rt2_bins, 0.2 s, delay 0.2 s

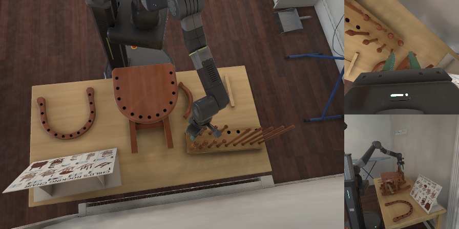R 381 -618 253, 5 -19 -98, -59 -80 12, 38. Base. Camera 231 -891 1303, 3 32 -95, 99 12 7

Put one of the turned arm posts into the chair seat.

0 131 124 117 130 122 131 167 128 128 128
